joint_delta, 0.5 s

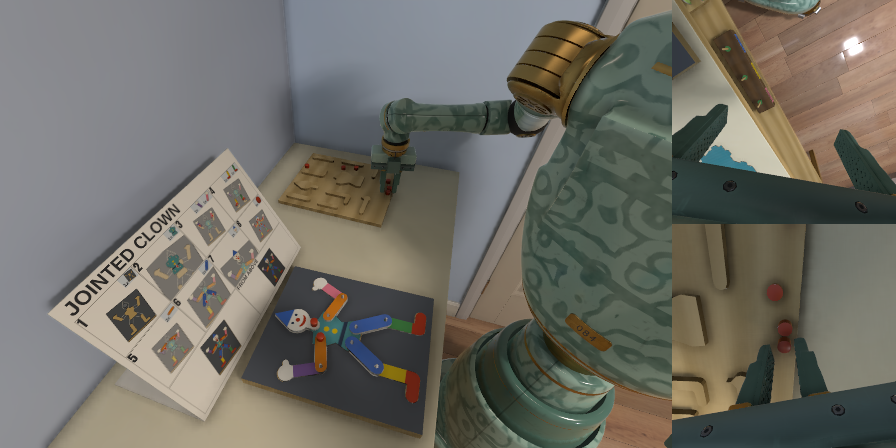R joints -48 19 57 119 87 -110 -50, 72 -540 36, 0 -1 -100, -81 59 -1, 23. L joints 106 32 -111 115 -114 86 -124, 412 119 178, 0 0 -100, 0 100 0, 110. Torso joints 336. Base. Camera 596 7 603, -39 -61 -69, -85 53 1

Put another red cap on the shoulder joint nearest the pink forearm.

R509494490489482511486500 B500500500
